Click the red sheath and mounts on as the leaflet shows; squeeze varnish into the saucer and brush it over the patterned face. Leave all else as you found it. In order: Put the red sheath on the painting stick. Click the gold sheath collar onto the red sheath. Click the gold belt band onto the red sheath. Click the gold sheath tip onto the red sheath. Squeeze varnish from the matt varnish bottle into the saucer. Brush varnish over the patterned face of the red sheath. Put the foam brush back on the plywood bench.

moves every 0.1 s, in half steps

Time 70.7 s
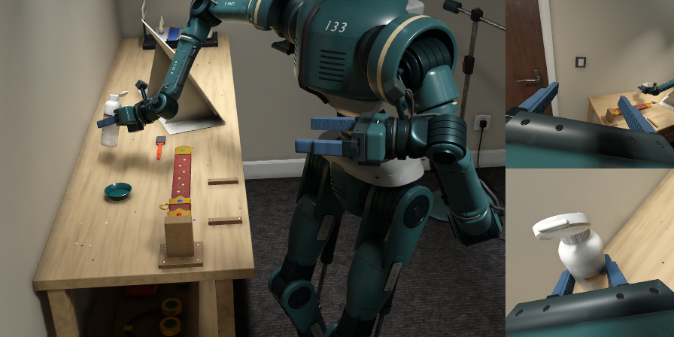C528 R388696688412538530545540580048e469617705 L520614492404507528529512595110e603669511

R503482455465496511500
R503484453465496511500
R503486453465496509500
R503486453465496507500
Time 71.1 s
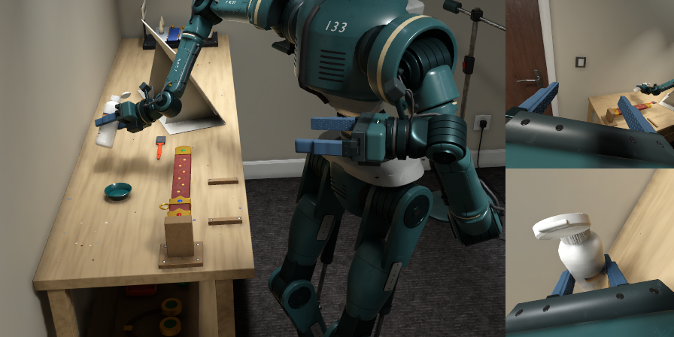C528 R389693679409536519539561569048e469615706 L520614492404507528529512595110e603669511

R503486453465496507500
R505488451464494505500
R505488451464494503500
R505488453464496503500
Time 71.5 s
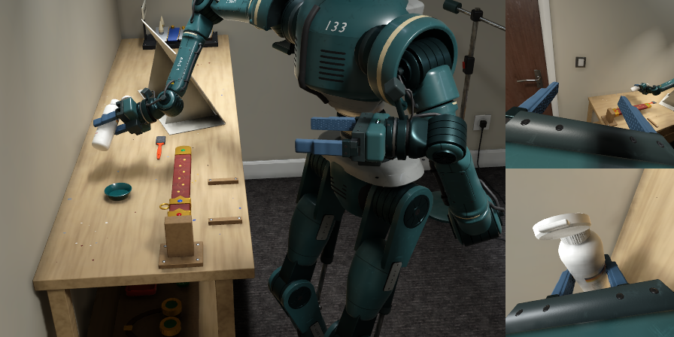C528 R390690667407535504533581548048e470615706 L520614492404507528529512595110e603669511

R505488453464496503500
R505490451464494502500
R505492451465494499500
R505492453465496497500e491498493
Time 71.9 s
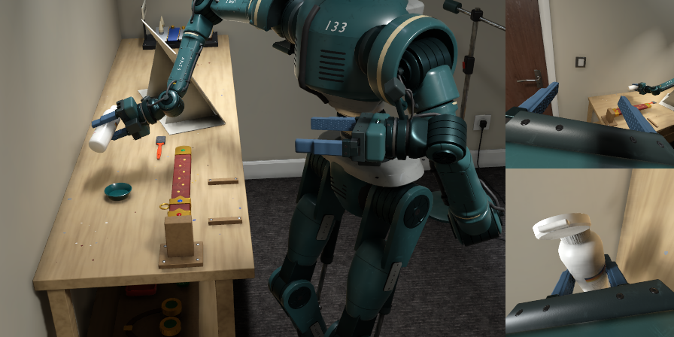C528 R390688657406534492530591528048e469616706 L520614492404507528529512595110e603669511

R505492453463494496500
R505490451463494496500
R507494452465494493500
R505494451465494493500
